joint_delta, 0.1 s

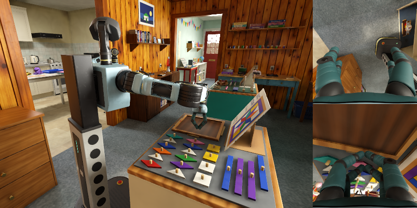R joints 70 76 -79 105 82 -96 86, 399 -400 72, -18 -12 -98, 55 -84 0, 0, tips 19 -8 130, 19 7 130, -19 7 130, -19 -8 130. L joints -37 86 63 110 96 -115 109, 356 450 260, 0 0 -100, 0 -100 0, 112, tips 19 66 131, 19 -66 131, -19 -66 131, -19 66 131. Torso joints 643. Base. Camera -389 -890 504, 64 70 -31, 74 -68 0

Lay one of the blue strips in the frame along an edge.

R493573501536489510375524t500487501i500514501m500514501r500486501 L500500500501500500500500 B500500500
